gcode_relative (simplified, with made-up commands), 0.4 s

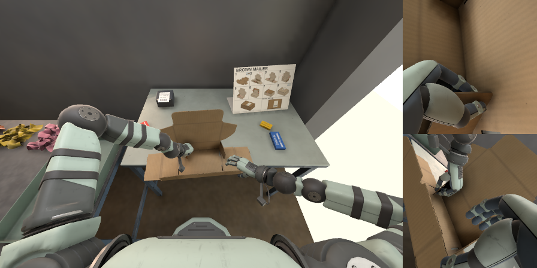R 369 -144 898, 27 32 -91, 60 68 42, 61, tips 13 3 104, 18 76 106, 3 76 105, -11 77 102. L 491 86 804, 12 25 -96, -66 74 11, 0, tips 13 -31 103, 16 -41 104, 4 -40 104, -10 -38 102. Base. Head 0 52. Camera 128 -2 1463, 61 0 -79, 0 -100 0

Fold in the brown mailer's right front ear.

T1 G91 G1 X1.9 Y2.9 Z-39.3 A0.1 B0.0 C0.7 S60.9
T2 G91 G1 X0.0 Y0.5 Z-1.6
